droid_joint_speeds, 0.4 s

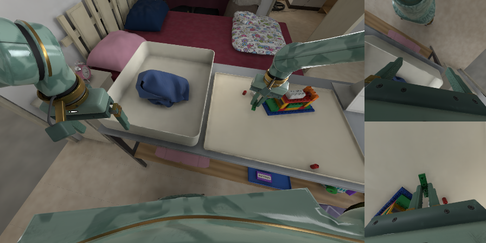R joints -54 131 34 98 120 -61 84, 503 -354 61, 0 0 -100, 52 86 0, 15. L joints 95 53 -76 138 137 -123 127, 357 193 195, 0 0 -100, 0 100 0, 110. Torso joints 253. Base. Camera 170 -6 511, 51 -4 -86, -8 -100 0

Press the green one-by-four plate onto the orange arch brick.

[0.38, -0.30, 0.04, -0.11, 0.33, -0.57, -0.64, 0.93, -0.01, 0.00, 0.00, 0.00, -0.01, 0.00, 0.00, 0.00, 0.003, 0.000, 0.000, 0.000]
